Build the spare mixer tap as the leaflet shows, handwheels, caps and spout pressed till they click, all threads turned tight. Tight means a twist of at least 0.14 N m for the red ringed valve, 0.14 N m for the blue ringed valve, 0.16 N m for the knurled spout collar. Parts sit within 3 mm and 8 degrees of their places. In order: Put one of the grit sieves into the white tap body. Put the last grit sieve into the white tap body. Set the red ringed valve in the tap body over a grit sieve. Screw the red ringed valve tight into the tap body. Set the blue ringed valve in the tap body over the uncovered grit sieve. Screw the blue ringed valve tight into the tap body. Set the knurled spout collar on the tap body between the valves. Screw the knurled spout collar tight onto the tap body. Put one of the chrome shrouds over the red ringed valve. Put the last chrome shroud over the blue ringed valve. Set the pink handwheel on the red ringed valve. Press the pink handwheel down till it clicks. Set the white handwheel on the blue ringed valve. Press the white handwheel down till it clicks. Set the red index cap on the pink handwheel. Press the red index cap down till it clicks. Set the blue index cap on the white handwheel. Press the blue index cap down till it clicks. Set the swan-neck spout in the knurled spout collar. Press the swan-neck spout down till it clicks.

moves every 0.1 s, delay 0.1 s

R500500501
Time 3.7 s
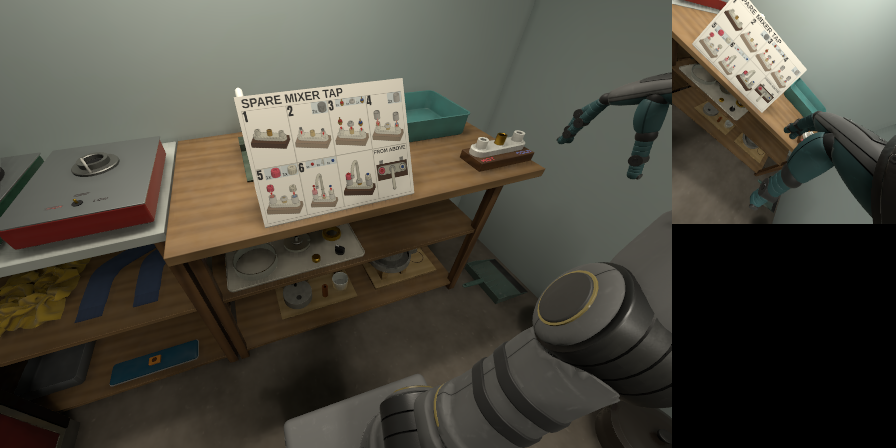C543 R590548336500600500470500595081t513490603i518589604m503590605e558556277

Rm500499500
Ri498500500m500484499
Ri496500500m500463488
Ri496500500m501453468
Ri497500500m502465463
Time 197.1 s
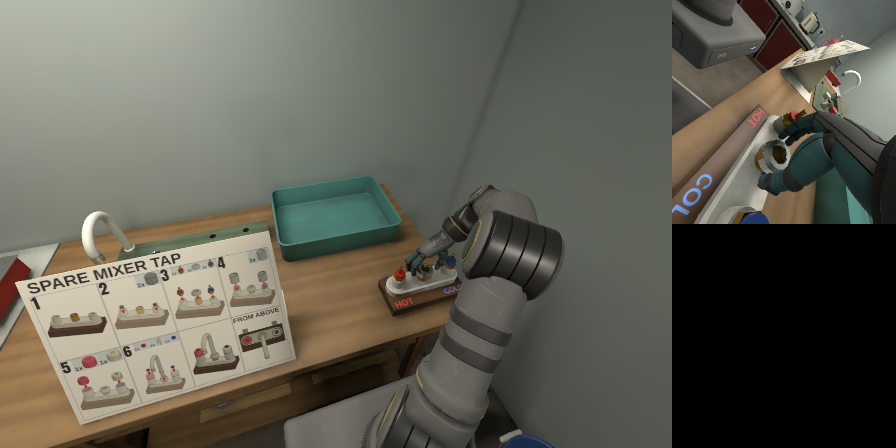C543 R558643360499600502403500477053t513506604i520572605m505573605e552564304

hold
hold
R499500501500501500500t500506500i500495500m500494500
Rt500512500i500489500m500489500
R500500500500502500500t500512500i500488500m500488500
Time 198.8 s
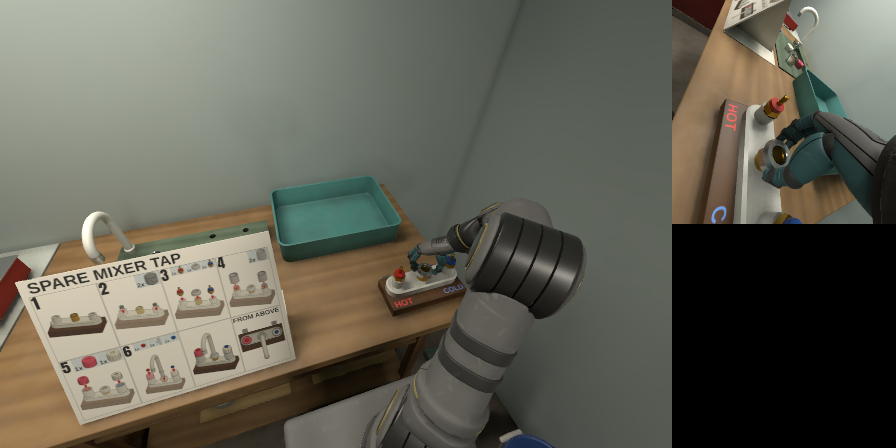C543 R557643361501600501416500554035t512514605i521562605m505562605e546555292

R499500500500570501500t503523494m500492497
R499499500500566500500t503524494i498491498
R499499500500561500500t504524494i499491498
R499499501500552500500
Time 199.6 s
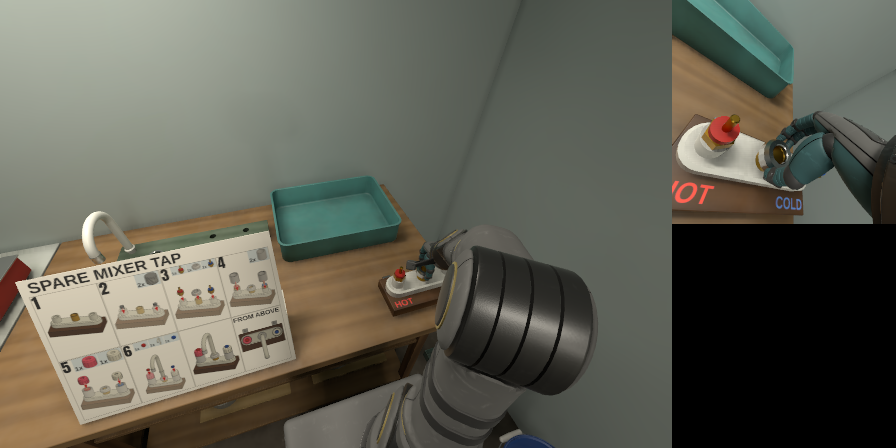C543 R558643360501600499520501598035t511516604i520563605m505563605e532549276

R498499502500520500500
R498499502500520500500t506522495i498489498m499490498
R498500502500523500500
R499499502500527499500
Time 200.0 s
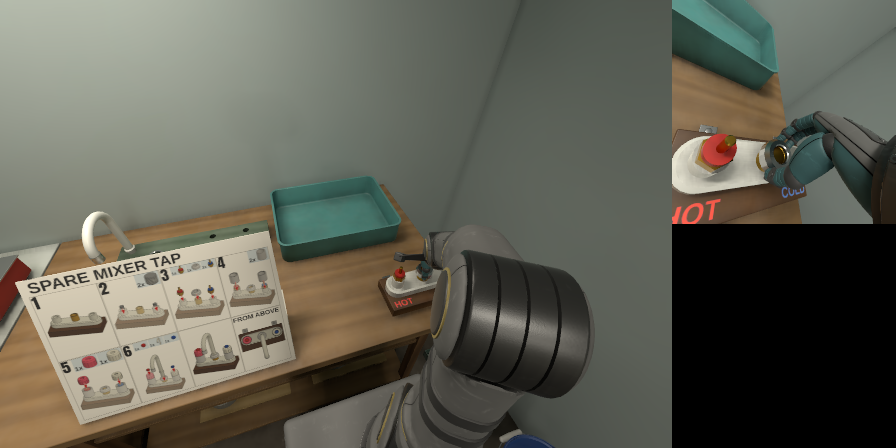C543 R557643360500600499543501590034t511516604i520563605m504563605e531549276

R499499503500531499500
R499499503500540499500
R499499503500552499500
R499499503500561499500
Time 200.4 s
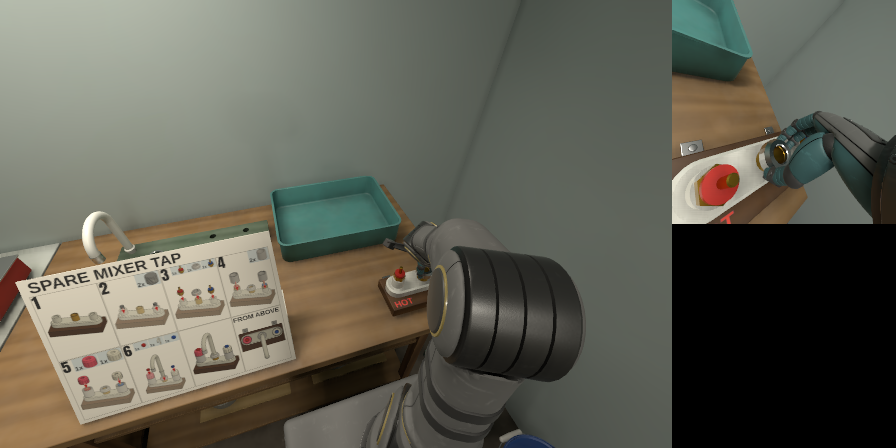C543 R558643360499600498577502564034t512516604i520563605m504563605e532550280

R499499503500563498500e513512542
R499500503500556498500
R500500502500544499500
R500499501500531499500t509522495
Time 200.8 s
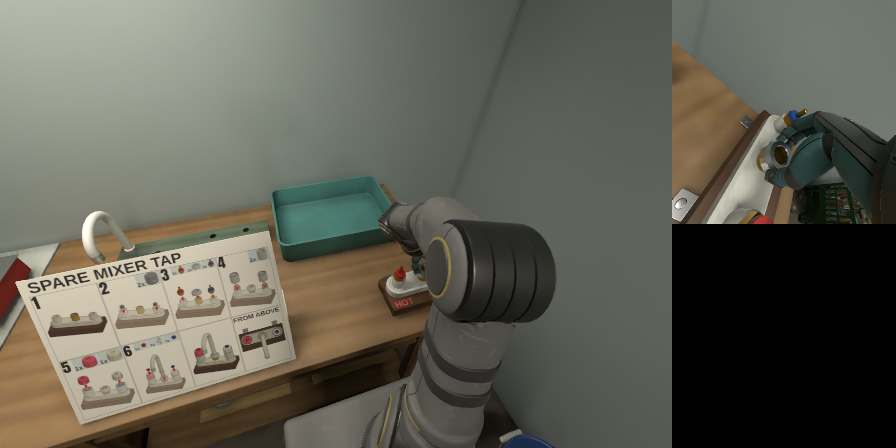C543 R558643360500600499600500504034t509516604i520563605m505563605e535553292

R500499501500521500500
R500500500500492500500t511522494m500489496
R500500500
hold
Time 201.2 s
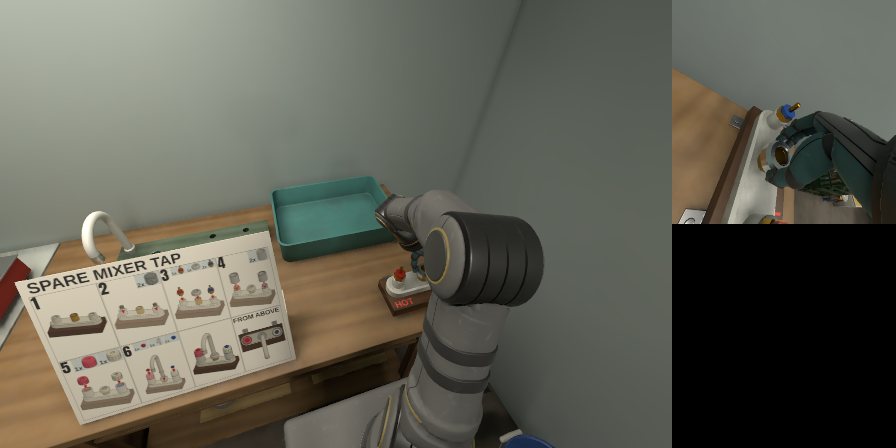C543 R558643360500600499600500500034t511516604i520563605m505563605e535554293

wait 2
Rt504511498i499494499m500495499
Rt499500500i501500500m500499500
Rt500499500i500501500m500501500
Rt501499500i500502500m500502500
Rt501499500i499502500m500502500
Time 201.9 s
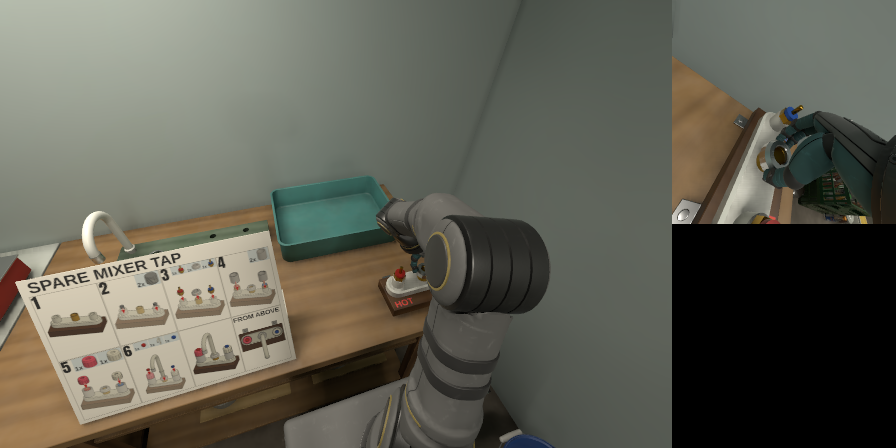C543 R558643360500600499600500503038t511514604i521564605m505565605e535553292

Rt501498500i500503500m500503500
Rt501491500i500508500m500508500
Rt500493500i500506500m500506500
Rt500495500
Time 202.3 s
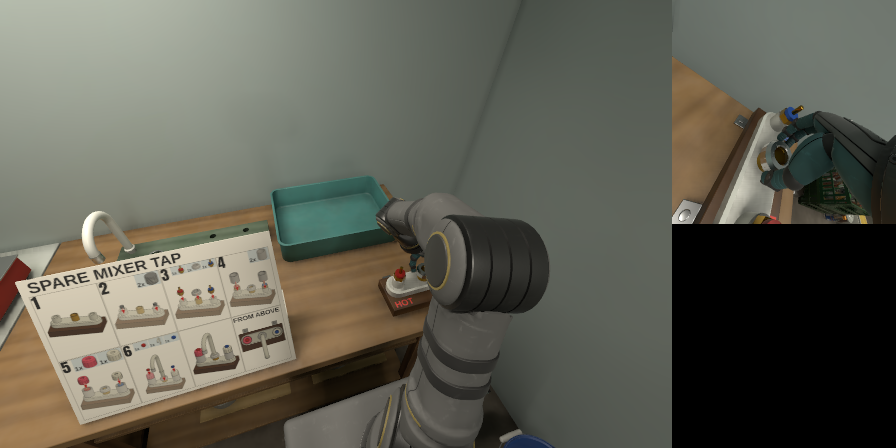C543 R558643360500600499600500503053t513507604i520572605m505572605e535553292

hold
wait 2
R500493500t500499500i500502500m501501500
R500483500500499500500
R499466500500494500500
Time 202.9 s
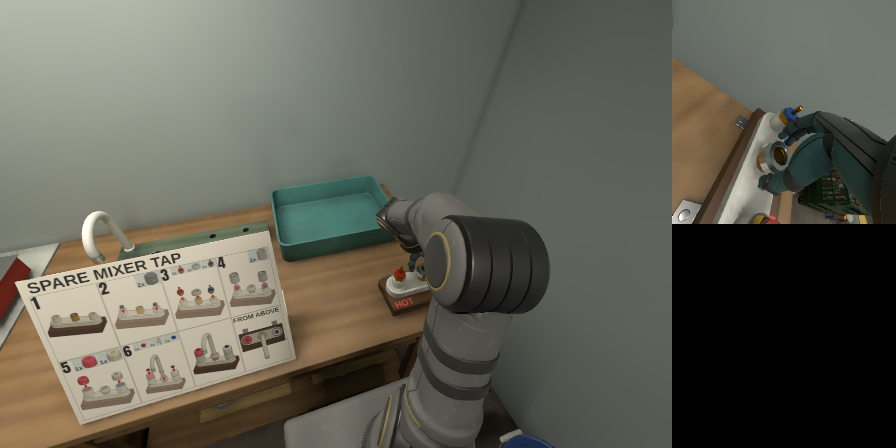C543 R558641360500600499600500503055t512506604i520573605m506573605e535553291

R497453498500487500500m500501500
R494446496500482500500
R491445494500479500500
R487449493500478500500
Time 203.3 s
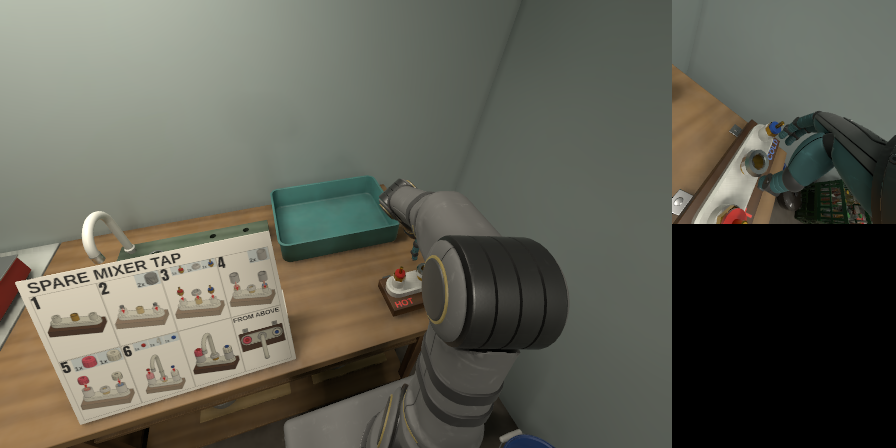C543 R556625359500600499598500520055t512505604i520574605m506574605e530550279

R484453492500477500500
R479458491500476500500
R474462490500475500500
R468468490500474500500
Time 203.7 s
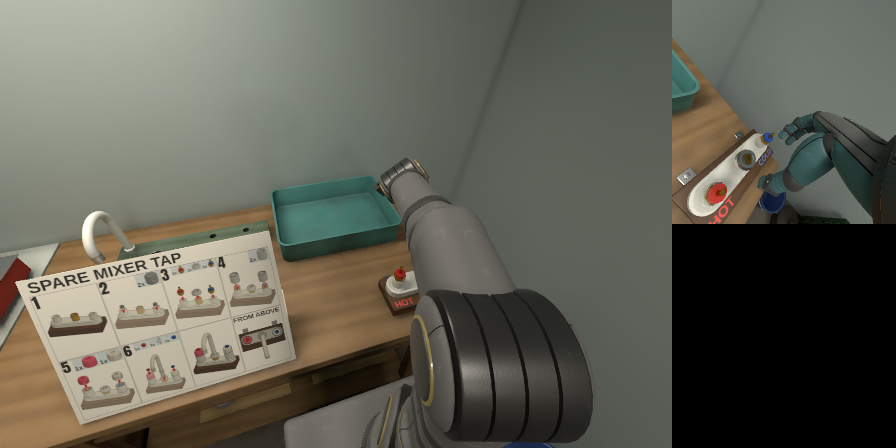C543 R549610356500600500589500546056t512505604i520574605m506574605e525549265

R464474490499473500500
R461482491499473500500
R461488492500474500500
R467493494500479500500
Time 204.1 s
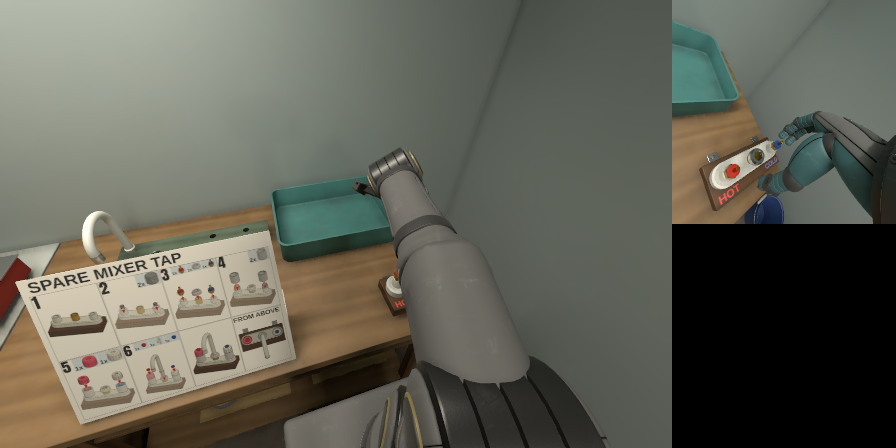C543 R535602353501600499568500574056t512505604i520574605m506574605e523551255

R476497497500485500500
R487499499
hold
hold
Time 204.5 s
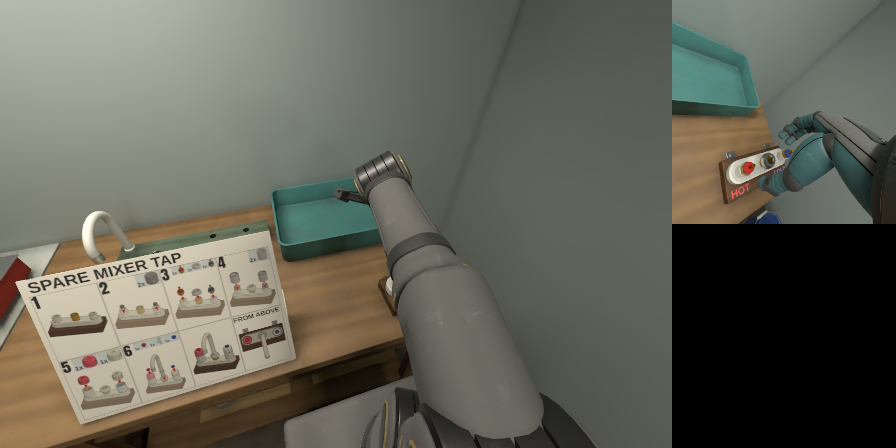C543 R531602352501600500560500580056t512505604i520574605m506574605e523551251

R500500501500499501500
hold
hold
hold
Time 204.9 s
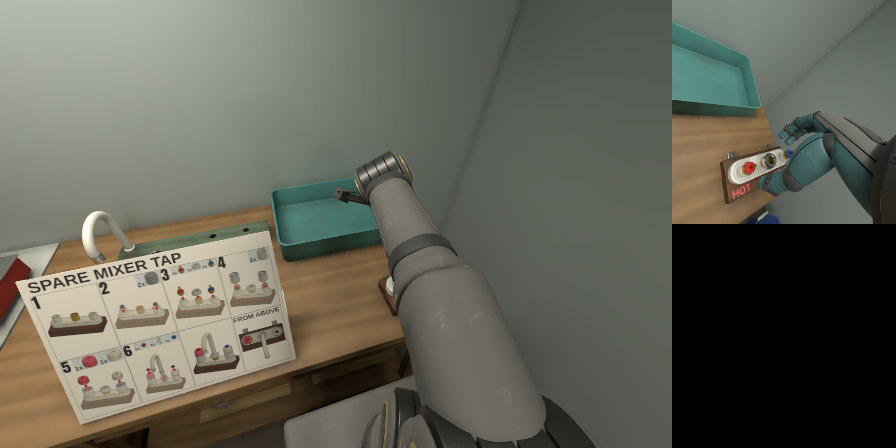C543 R530602352500600500559500580056t512505604i520574605m506574605e523551251

R500498501
R500493501e497493501
R501484501e497484501
R501475501e498476501
R501469501e500473501
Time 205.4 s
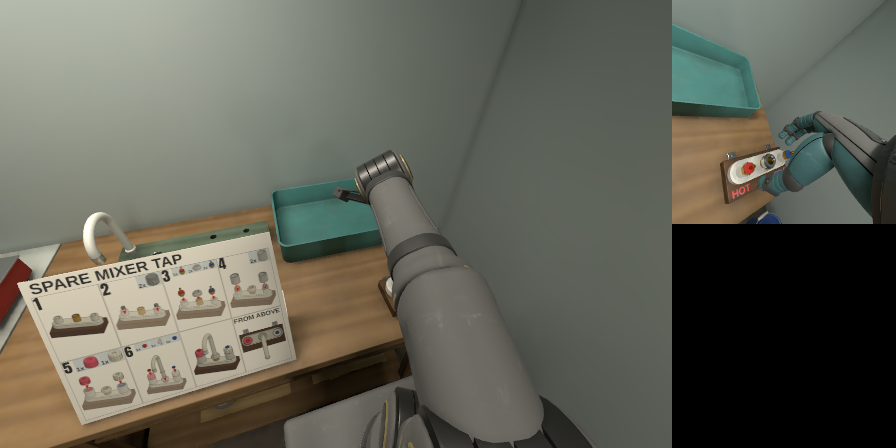C543 R530601352500600500560500580056t512505604i520574605m506574605e523550251

R500468501e500473500
R500471501e500473501
R500472501e500473501
R500473501e500473501
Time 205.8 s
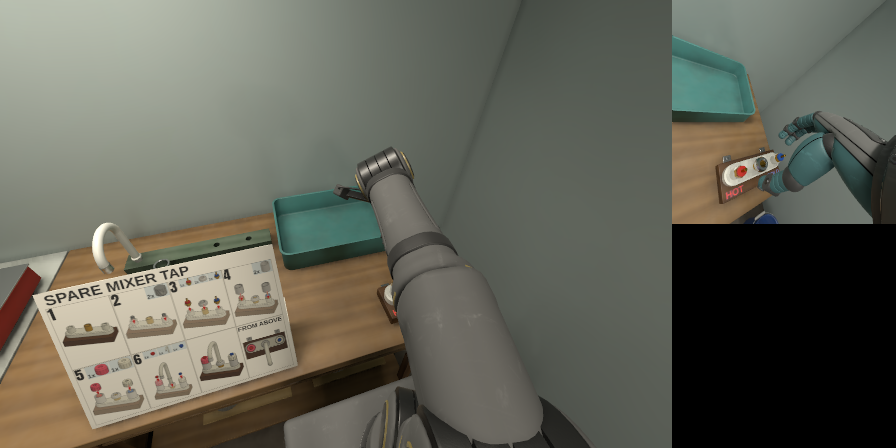C543 R530600352500600500559500580056t512505604i520574605m506574605e523550251

R501473501e500473500
R501474501e500473500
R501477501e500473500
R500484501e500477501
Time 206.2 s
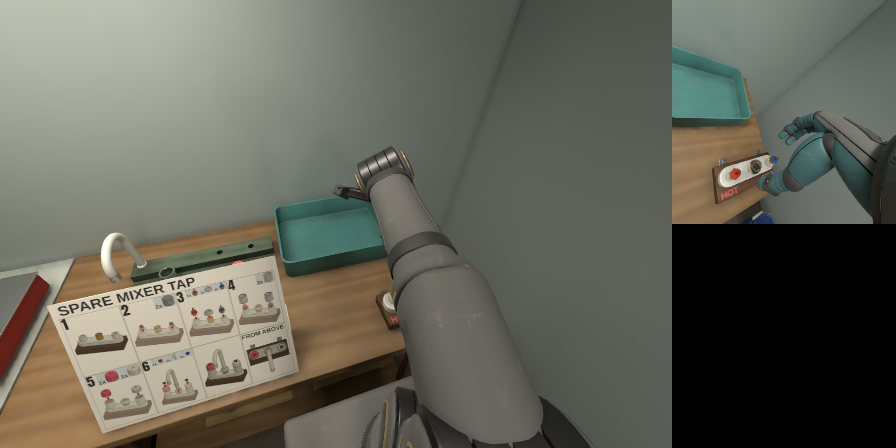C543 R531600352500600500559500580056t512505604i520574605m506574605e523550251

hold
hold
hold
hold
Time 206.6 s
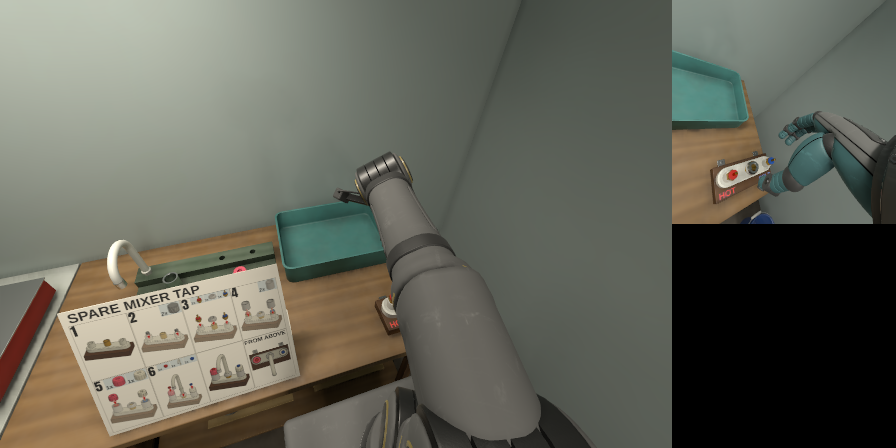C543 R530602352500600500559500580056t512505604i520574605m506574605e523551252

B501502500
B502509500
B505520500
R498499500 B509532500
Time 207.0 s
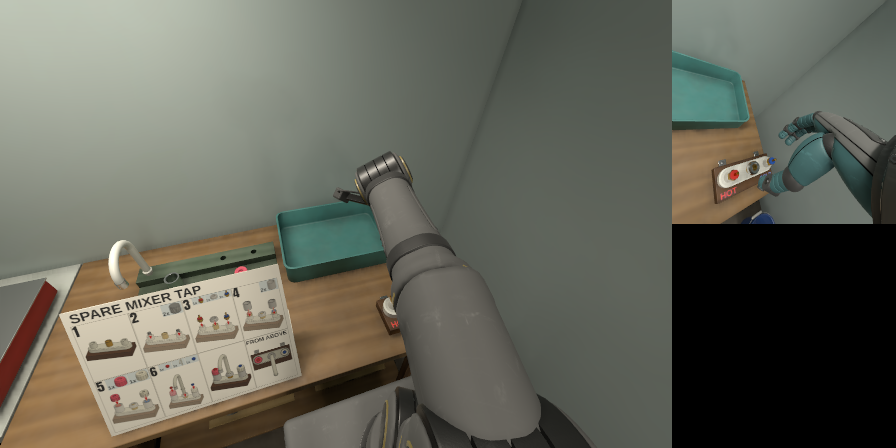C543 R530602352500600500559500580056t512505604i520574605m506574605e521551251

B512543500
B514551500
B515558500
B516562500
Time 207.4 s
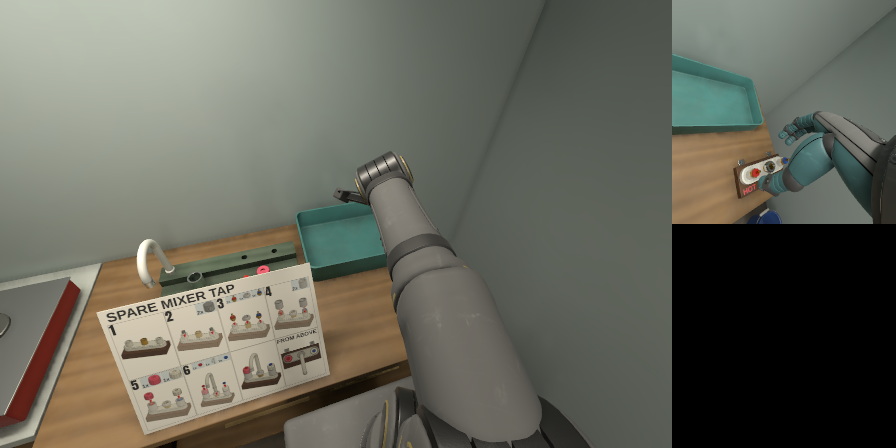C543 R530602352500600500559500580056t512505604i520574605m506574605e522551251

B517565500
B518565500
B517563500
B516559500
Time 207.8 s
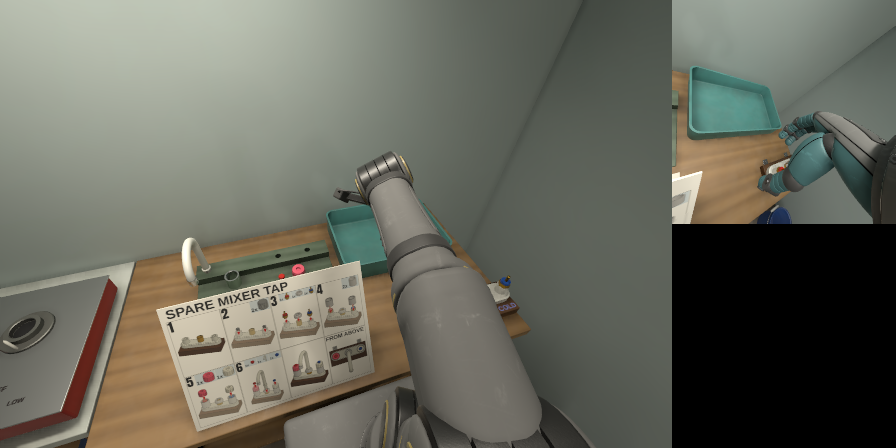C543 R531602352500600500559500580056t512505604i520574605m506574605e523551251

B514553500
B512546500
B510536500
B507525500
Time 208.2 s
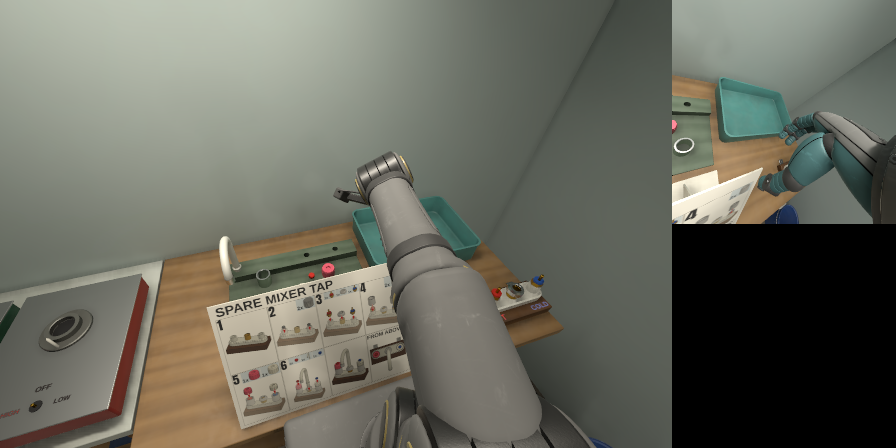C543 R531602352501600500559500580056t512505604i520574605m506574605e524551252

B504513500
hold
hold
hold
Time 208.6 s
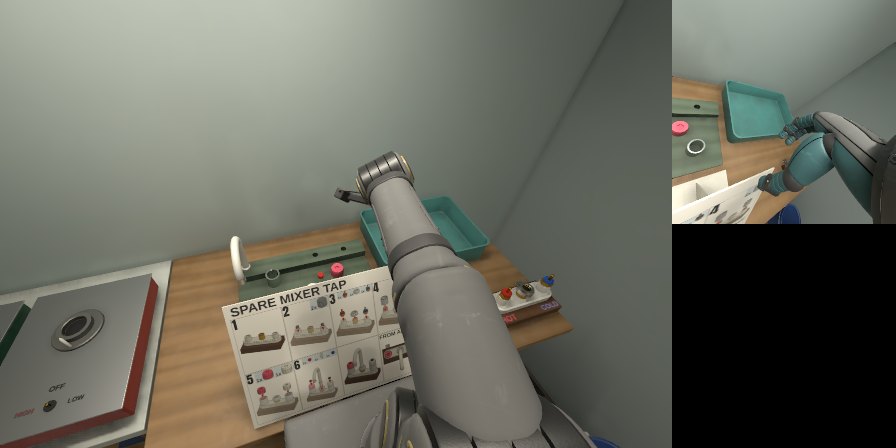C543 R531602352500600500559500580056t512505604i520574605m506574605e523551251

hold
hold
hold
hold
R497495498500498500500
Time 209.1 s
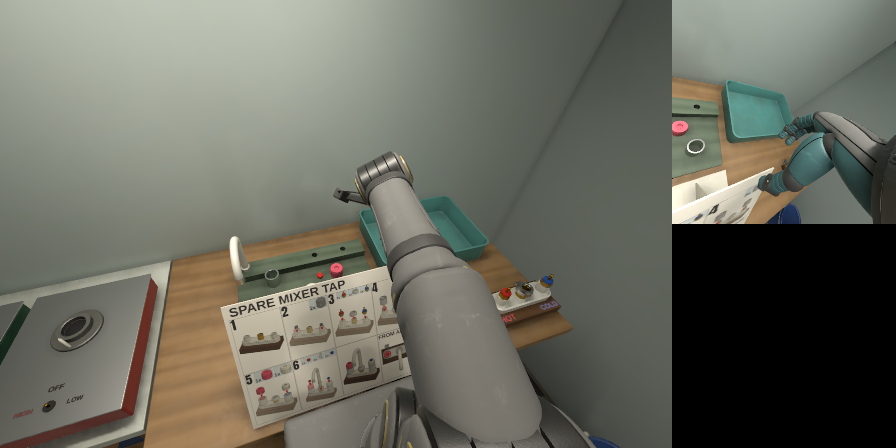C543 R530602352500600500559500580056t512505604i520574605m506574605e523551251

R492489495500495500500
R482483489500491500500
R471483486500486500500
R459493487500480500500
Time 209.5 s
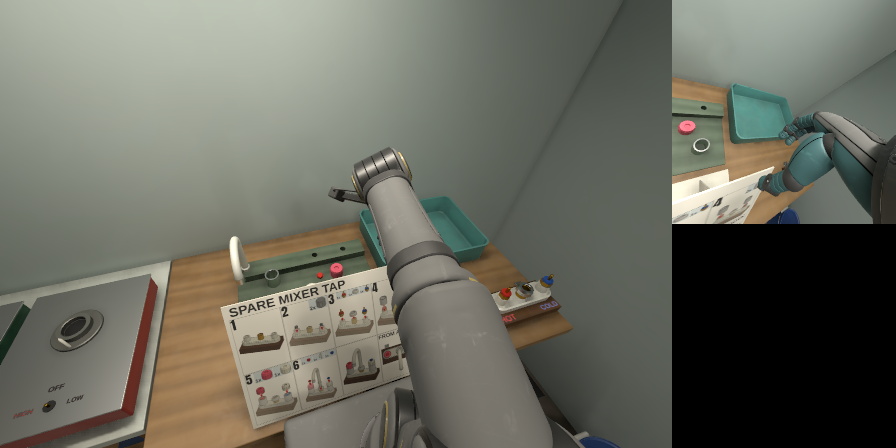C543 R525597349501600500552500585056t512505604i520574605m506574605e523553247

R450507490500475500500
R445521497499470500500
R443530503499465501500
R444536509499461501500
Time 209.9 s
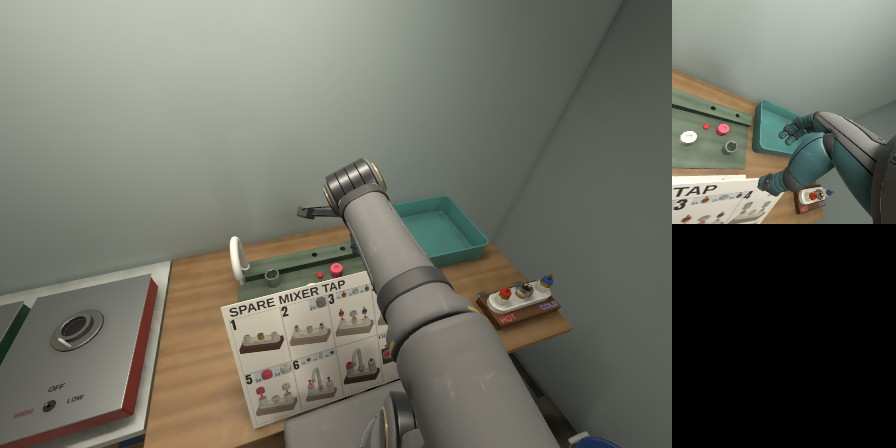C543 R508602347501600500522500598056t512505604i520574605m506574605e527553246

R446540513500459501500
R448542517500457501500
R450543519500456501500
R451543522500454501500
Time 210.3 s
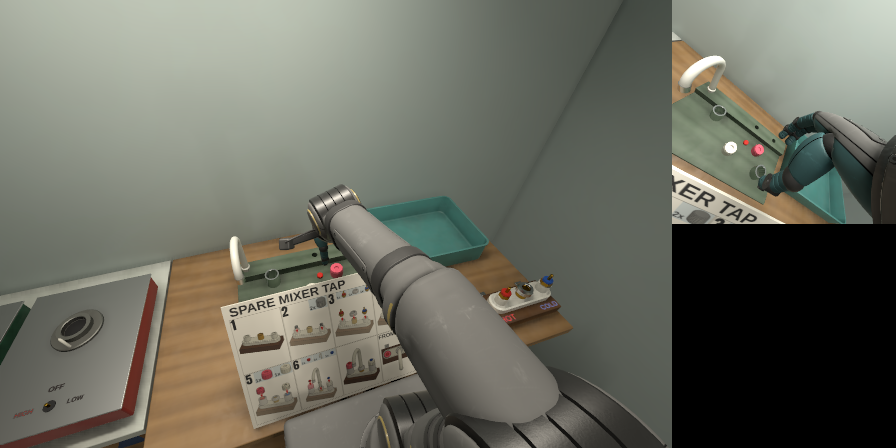C543 R490615351501600499473501596056t512505604i520574605m506574605e530550258

R453544525500454501500
R455545529501454501500
R457546531501455501500
R458546533501456501500
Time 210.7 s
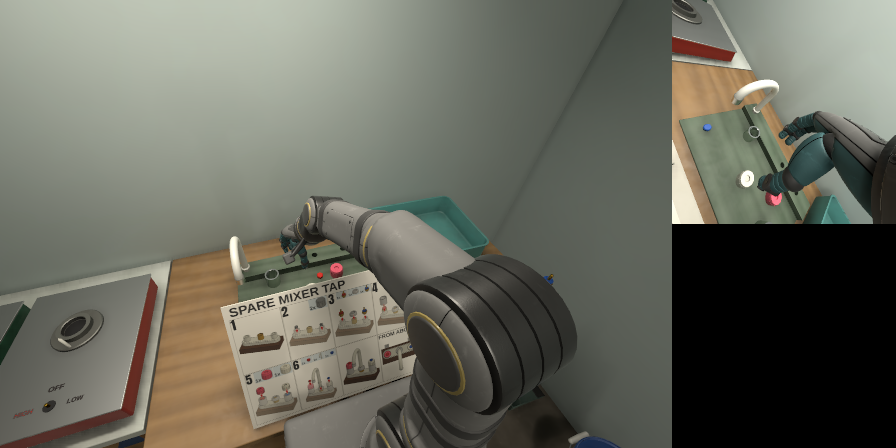C543 R474630359501600499428501569056t512505604i520574605m506574605e524550280

R460546534501457501500
R462547536501459501500
R464547536500461502500
R468549536500464502500
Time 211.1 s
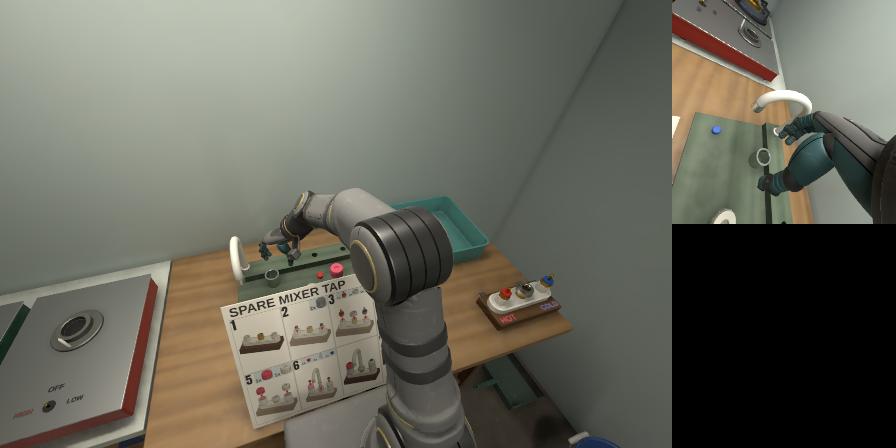C543 R461646371501600500404501527056t512505604i520574605m506574605e516561304

R472550534500468501500
R480549529501474501500
R486544521501480501500
R493534513501487501500
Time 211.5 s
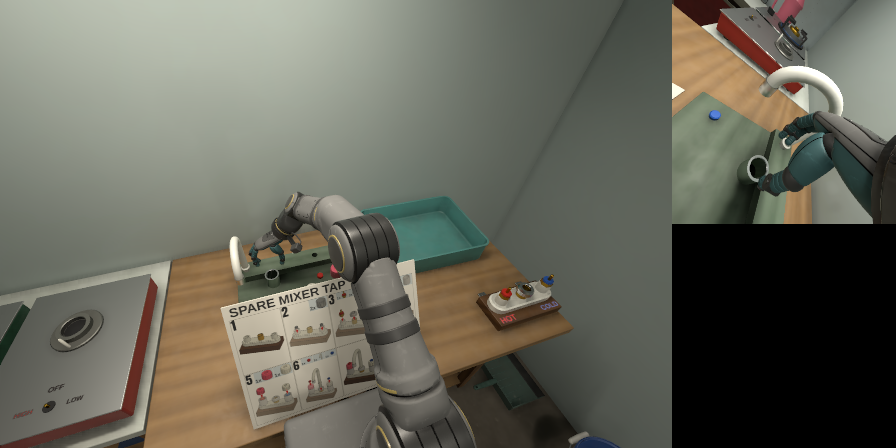C543 R452662380501600500400501494056t512505604i520574605m506574605e510581321

R497523507500492501500
R499513503
hold
hold
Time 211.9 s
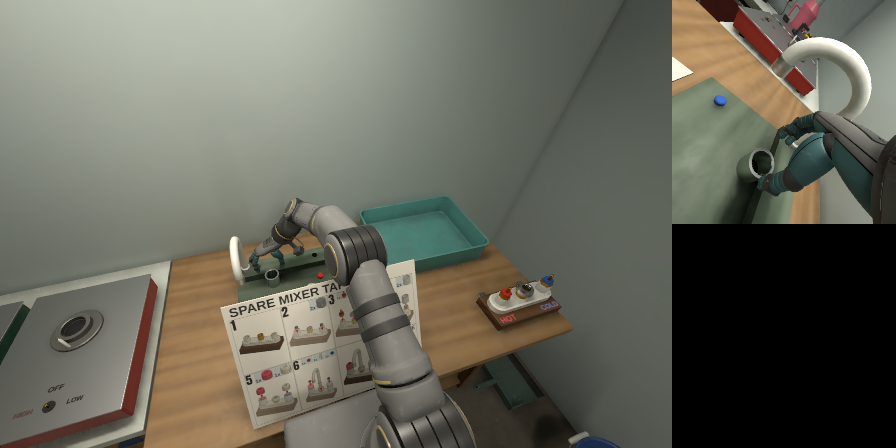C543 R451668382500600500401500487056t512505604i520574605m506574605e509589325

hold
hold
hold
R501499500
R502499500
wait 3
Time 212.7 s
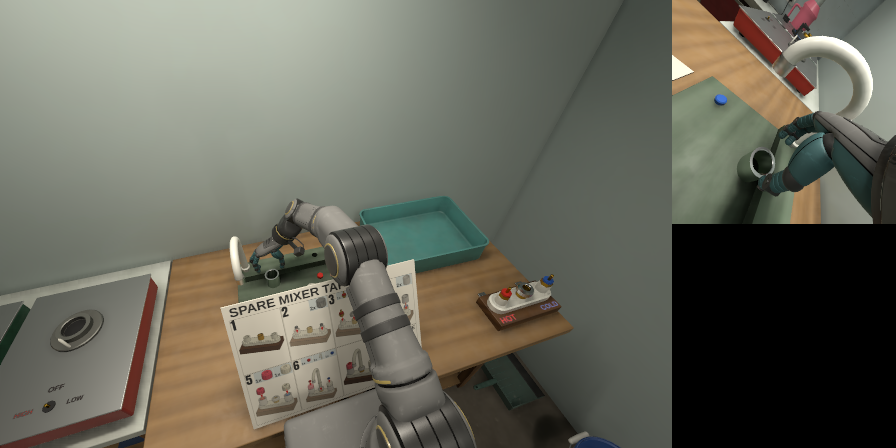C543 R452668382500600500401500487056t512505604i520574605m506574605e509588325

R500505500
R500512500
R500520499500500499500
R500524499
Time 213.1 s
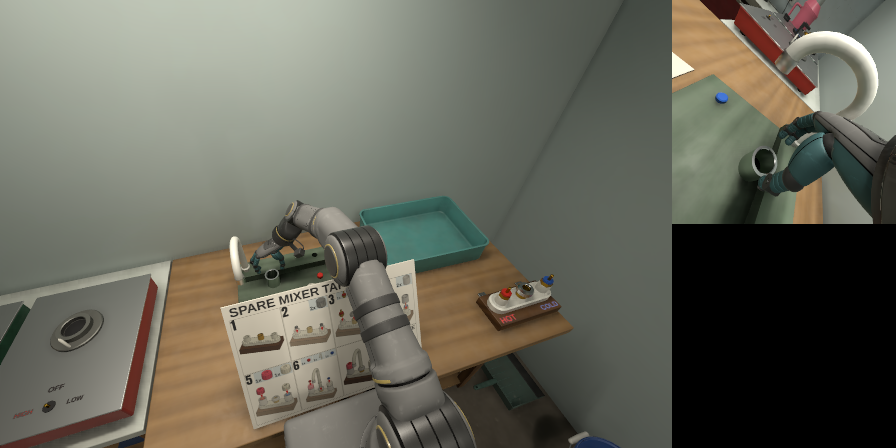C543 R452671382500600500401500487056t512505604i520574605m506574605e509590326

R500522499
R500516500
hold
hold
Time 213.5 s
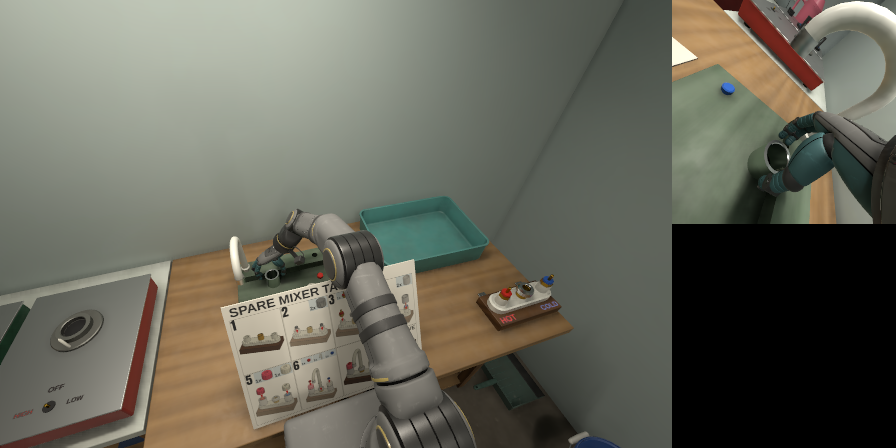C543 R451677382501600500401501487056t512505604i520574605m506574605e508594327

R501501500
Rt500503500i500498500m500497500
Rt500509500i500492500m500492500
Rt500512500i500488500m500488500
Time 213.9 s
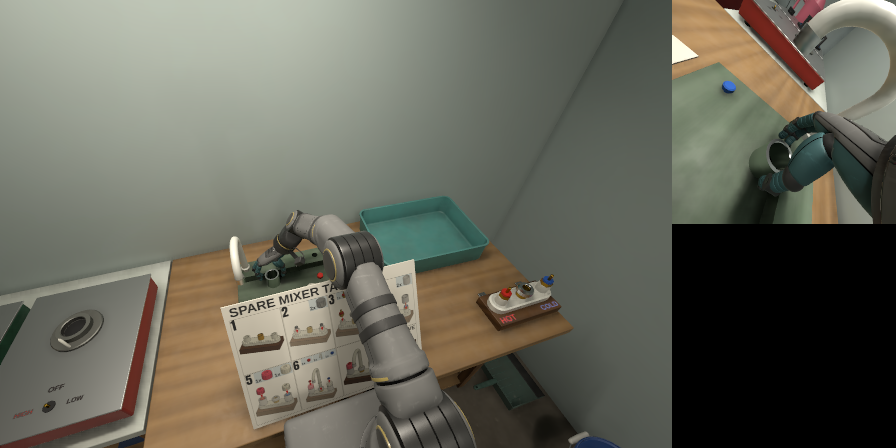C543 R451678382501600500401501487050t513508605i520571605m506571605e508594327

Rt500511500i500489500m500489500
Rt500503500i499499500m500498500
Rt501507499i499500500m500498499
Rt501512498i499498499m500497498
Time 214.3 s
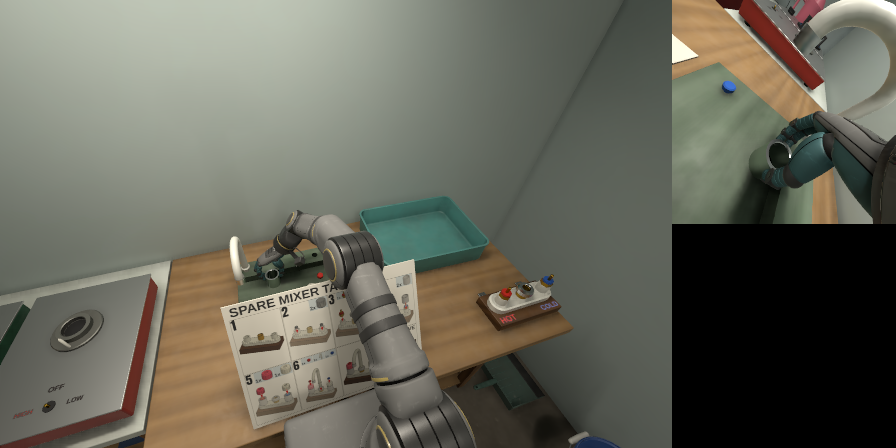C543 R451678382501600500401501487039t513514605i520565606m506565606e508594327

Ri500496499m500495498
Rt500512498i500493499m500492498
hold
Ri499493499
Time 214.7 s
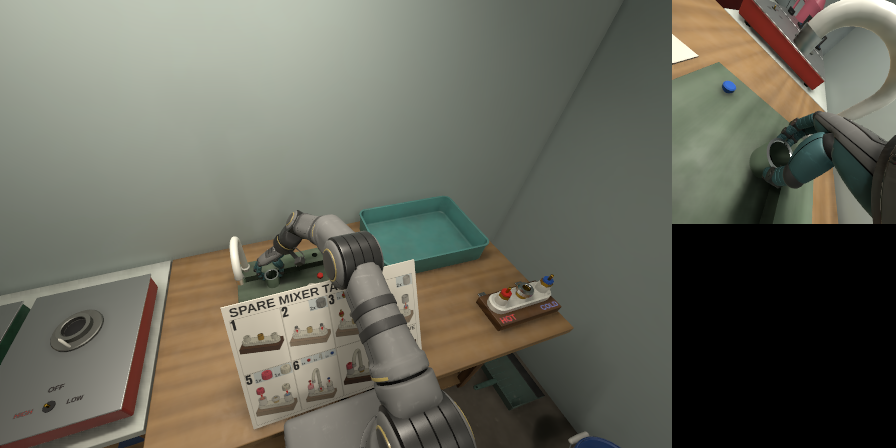C543 R451678382501600500401501487036t513515604i521564605m506565605e508594327

hold
hold
R502492500
R507485500
R521477499501502500500
